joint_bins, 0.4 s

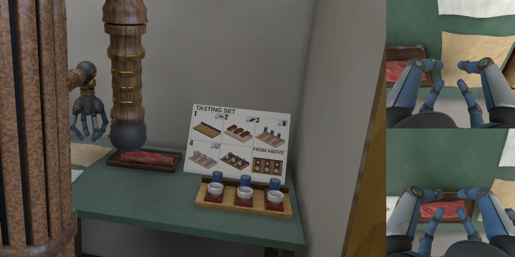R joints 1 7 -22 103 0 -105 -25, 578 -87 116, 9 0 -100, 70 71 6, 54, tips 0 -37 179, 37 0 179, 0 36 179, -37 0 179. L joints -21 14 9 94 -3 -103 -33, 641 108 112, 7 -1 -100, -71 70 -6, 56, tips 0 38 179, 37 0 179, 0 -38 179, -38 0 179. Torso joints 560. Base. Camera -776 -559 617, 95 14 -28, 17 -98 6

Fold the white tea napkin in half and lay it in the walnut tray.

113 130 119 124 132 124 153 73 128 128 128 128 128 128 128 128 128 128 128 128 139 109 133 153 131 120 111 73 128 128 128 128 128 128 128 128 128 128 128 128 128 128 128 128
